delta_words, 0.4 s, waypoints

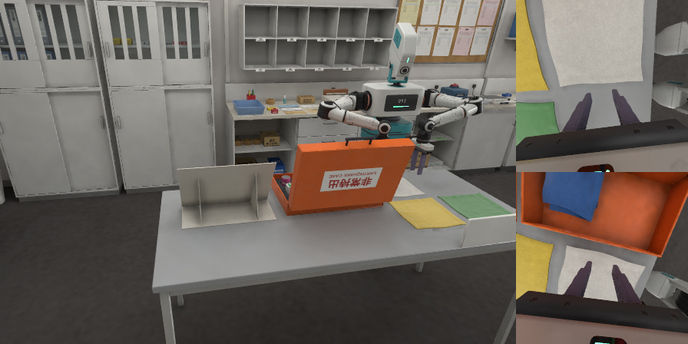R 640 736 1644, 0 100 0, -29 0 96, 48. L 880 738 1703, 0 100 1, -25 -1 97, 48. Base. Camera 823, 1 41 91, 100 -1 0

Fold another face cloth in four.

R right 7 down 47 away 6 cw 5 L left 36 down 44 near 12 cw 2 B500500500
